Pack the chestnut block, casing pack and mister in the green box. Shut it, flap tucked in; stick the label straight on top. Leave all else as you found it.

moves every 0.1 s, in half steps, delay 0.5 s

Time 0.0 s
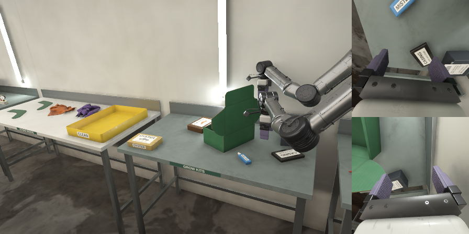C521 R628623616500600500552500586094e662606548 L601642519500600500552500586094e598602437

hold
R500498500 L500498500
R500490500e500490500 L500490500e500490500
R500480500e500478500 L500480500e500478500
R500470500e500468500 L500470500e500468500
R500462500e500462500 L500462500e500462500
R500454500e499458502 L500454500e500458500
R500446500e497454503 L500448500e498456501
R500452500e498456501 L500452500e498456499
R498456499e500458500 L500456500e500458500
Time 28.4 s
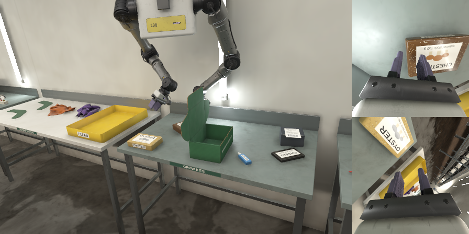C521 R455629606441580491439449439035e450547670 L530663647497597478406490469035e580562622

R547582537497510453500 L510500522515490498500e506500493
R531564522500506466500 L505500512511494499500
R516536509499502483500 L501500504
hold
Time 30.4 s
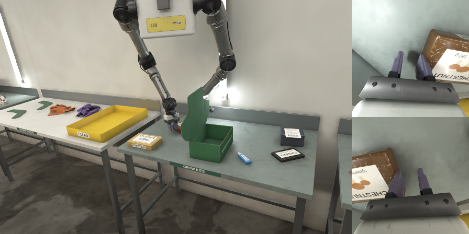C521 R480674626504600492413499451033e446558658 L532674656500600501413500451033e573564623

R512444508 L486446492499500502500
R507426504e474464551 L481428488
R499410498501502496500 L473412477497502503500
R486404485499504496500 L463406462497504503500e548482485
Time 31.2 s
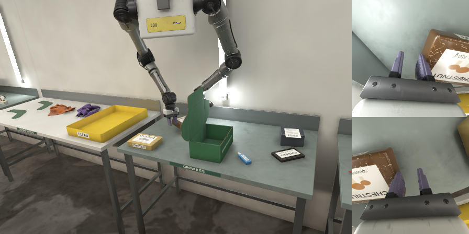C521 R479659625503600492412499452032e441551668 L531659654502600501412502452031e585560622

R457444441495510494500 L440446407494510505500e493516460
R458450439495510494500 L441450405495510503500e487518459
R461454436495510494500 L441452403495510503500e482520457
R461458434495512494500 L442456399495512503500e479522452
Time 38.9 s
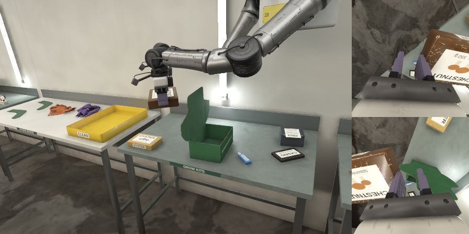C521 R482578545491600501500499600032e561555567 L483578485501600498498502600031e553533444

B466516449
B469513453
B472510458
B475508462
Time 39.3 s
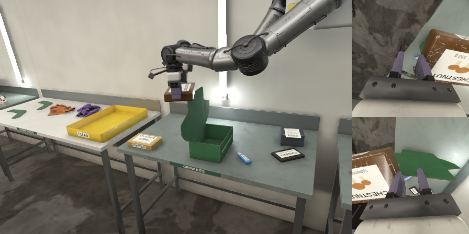C521 R508578562492600502519499598032e590555569 L498579502501600498517502599031e558533449

B478507466
L504494514 B481505471
B485503476
B488502481
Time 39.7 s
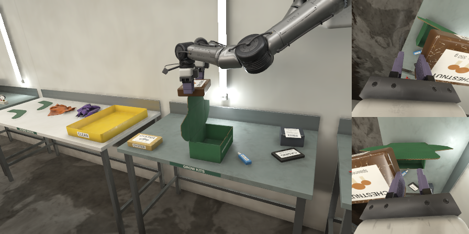C521 R530578574492600504533499595032e612555569 L511578517501600498531502595031e563533455

B492502486
B495501492
B498500497
hold
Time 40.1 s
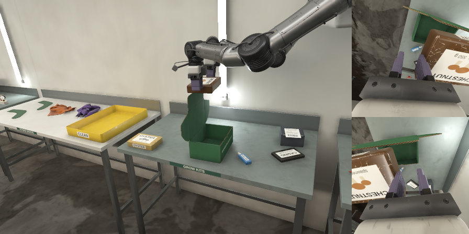C521 R544578582492600504541499591032e625555569 L520579527500600498540502592031e566533460

hold
hold
hold
hold
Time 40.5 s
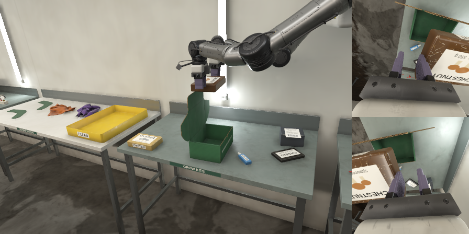C521 R549578584493600505544499590032e629555569 L523578530500600498542502591031e567533462

R500502500500500500500 L500502500500500500500
R500508500e500508500 L500508500e500508500
R499514498e499518498 L501514502e500518500
R499522496e499528498 L501522504e500528500
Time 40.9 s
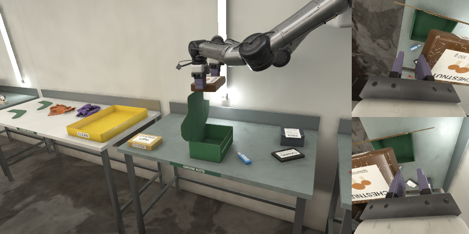C521 R548578584493600505544499590032e629555569 L523578530500600498542502591031e567533462

R499530496e500536500 L501530504e500536500
R499540496e501542498 L503538505e500542500
R499546498e501544498 L503546505e502544501
R499550498e502544499 L501550502e504546501
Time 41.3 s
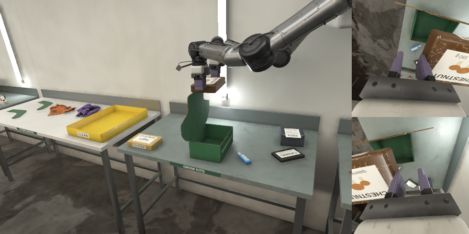C521 R549581584493600505544498590034e629557569 L523581529500600497542503591034e567535462

R497544497e501542498 L501544504e502544501
R499538496e501542498 L503538505e500542500
R497536495e501542498 L501536504e500540500
R499538498e501540498 L501538502e500540500
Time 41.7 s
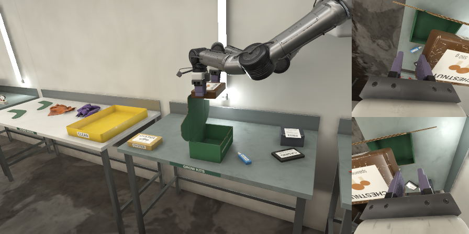C521 R549590584493600505544498590034e629566569 L522590529500600497542503591034e567544462

R499536498e501540498 L503536503e500540500
R499532498e499540498 L503534505e500540500
R497536495e498540499 L501536504e500540500
R497536495e500540500 L501536504e500540500
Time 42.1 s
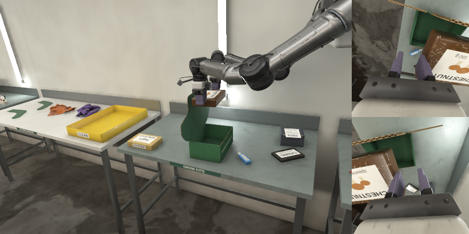C521 R549600584493600505544498590034e630575569 L522600529500600497542503591033e568553462

R499538498e501540498 L501538502e500540500
R499536498e501540498 L503536505e500540500
R499536496e501540498 L503536505e500542500
R497534495e498540499 L501534504e500540500
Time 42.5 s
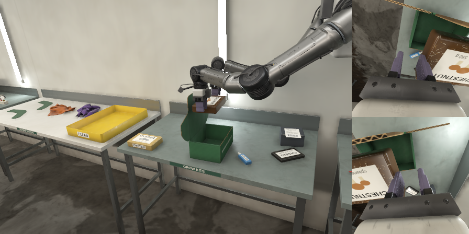C521 R549609584493600505544498590034e630584569 L522609529500600497542503591033e568562462

R497536497e499540498 L501536502e500540500
R497536497e501540498 L501536504e500540500
R499536496e501540498 L503536505e500540500
R499534498e500540500 L503534505e500540500
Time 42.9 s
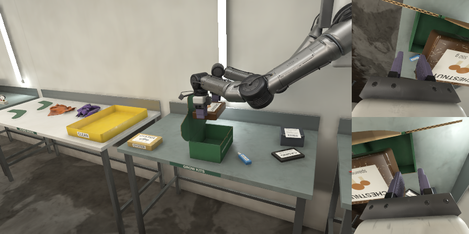C521 R549618584493600505544498590034e630593569 L522618529500600497542503591033e568571462

R499534498e501540498 L503534503e500540500
R497534497e499540498 L501534504e500540500
R499538496e501542498 L501538504e500542500
R499538496e501542498 L501538504e500542500
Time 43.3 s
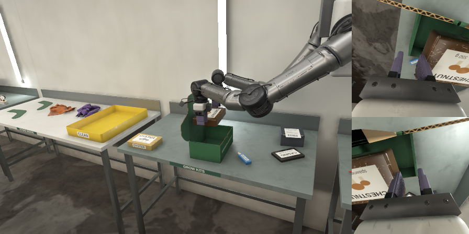C521 R548627584493600505544498590034e630602569 L522627529500600497542503591033e568580462

R499532496e498540499 L503534503e498540499
R497522497e496538499 L503524503e497536497
R497512497e496526499 L501512504e498524499
R497504497
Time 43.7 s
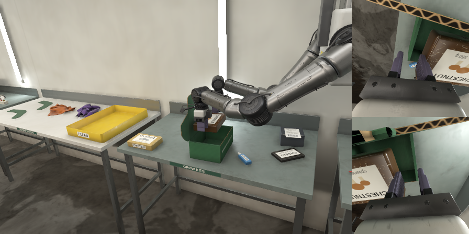C521 R548635584493600505544498590034e630611569 L522635529500600497542503591034e568589462

L501498504
L501498504
hold
hold
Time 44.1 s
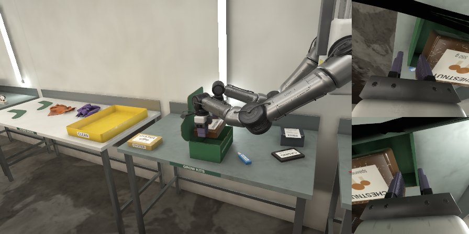C521 R549642584493600505544498590034e629618569 L523642529500600497542503591034e567596462

R497496491 L505494512504502499500
R496494484498498501500 L507494517
R505496489497500503500 L512500522506504500500
R514506496498502506500 L519508529508506502500
R513524498501502504500 L519524529
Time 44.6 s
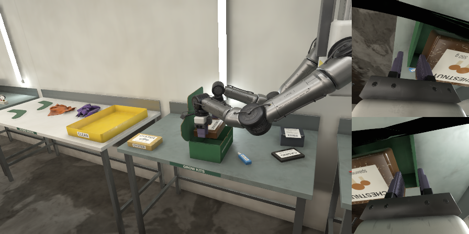C521 R548642584493600505544498590034e629618570 L522642529500600497542503591033e567596462

R506542493 L515542521
R497562489 L509562517504502499500
R495576488 L508574515
R497578489 L508576515
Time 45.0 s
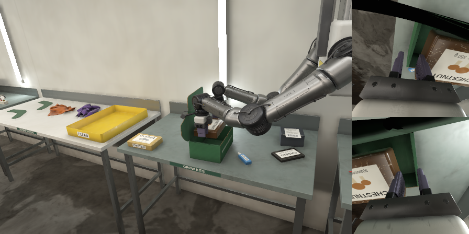C521 R550642584492600506545498589032e631620569 L523642531500600499543501590031e568597463

R495568488 L508568515
R493550488 L506552514
R493532488 L506534514504502499500
R496516493 L503514509
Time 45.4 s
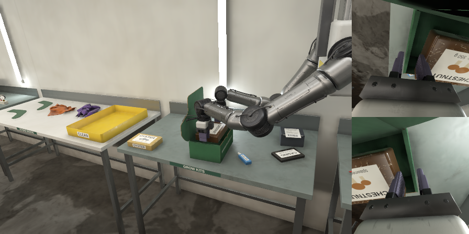C521 R551653586492599508546497589032e635622569 L524654532498600499544501590031e571601466

R499502498 L502500507
R500496500 L499494504
R500496500 L498496501
R500498500 L498496499
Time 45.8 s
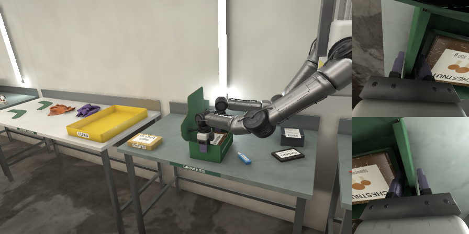C521 R552667586492599508546497589032e636623569 L525668532499600499545501590031e574603470

R501496502 L499496498
R503498505 L497496497
L497500495
hold
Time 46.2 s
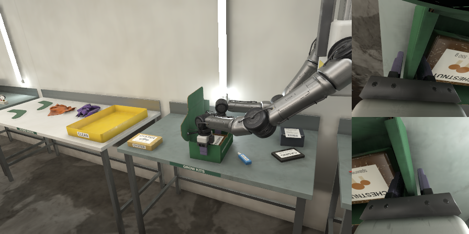C521 R552668586491599507545498589035e637623569 L524669532499600500545500589034e574603469

R500500500
hold
hold
R501470502 L500472500
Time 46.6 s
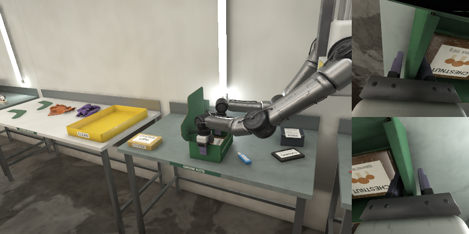C521 R552668587491599506545499589035e637624569 L524668531499600501545499589035e574603469

R499438502499500502500 L500440500
R497416503 L496416501e478480470
R498412501 L500412500502502501509
R499430504502498501500 L517426493501514502500
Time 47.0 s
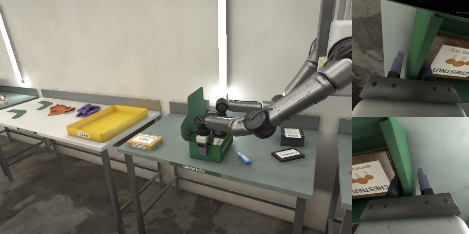C521 R552668587491599506545499589035e637624569 L524669531499600501545499589035e574604468

R501456504501496502500 L538450484499526504516
R502476507502494507500 L566476476498544506500
R500486506503494509500 L586492471500556506512
R500492506503492509500 L595504470502562509500
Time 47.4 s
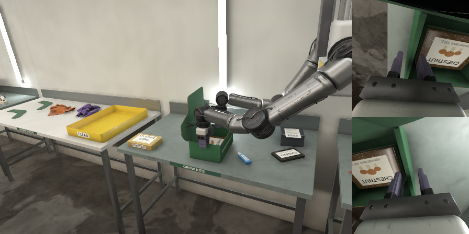C521 R552652587489599506545500589035e636623570 L524652531498600502546499589035e570600462

R500494508503492509500 L595510474502564509507
R501496511503494509500 L597514481500566506500
R502498509503494509500 L599516484500566506509e512504453
R500498508503494509500 L598518485500566506500
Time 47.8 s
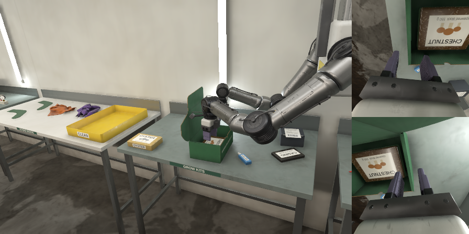C521 R552645589485599507542500591035e636623571 L536645526494600503570502571058e571603450

R500498508503496509500 L600518488500564506511
R500498508502496509500 L600520492502564507500
R502498509502496509500 L602522495502564507512
R500498508502496509500 L601524497501564504500
